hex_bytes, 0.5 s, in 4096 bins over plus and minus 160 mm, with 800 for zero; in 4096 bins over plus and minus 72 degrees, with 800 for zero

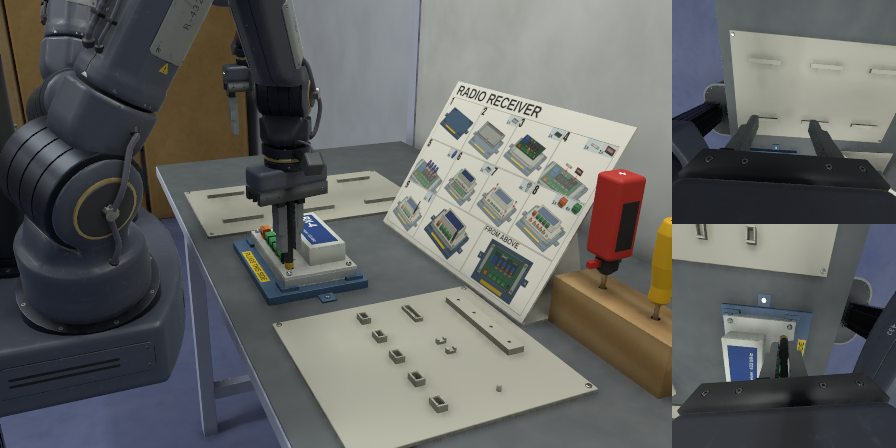R -70 371 864, 0 100 0, -84 0 -54, 12. L -158 278 1225, 0 100 0, 93 0 37, 72. Base. Camera 443, 0 37 93, 100 0 0

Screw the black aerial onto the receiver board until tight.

7FC8026E2800800800CC5800800800800800800589800800800
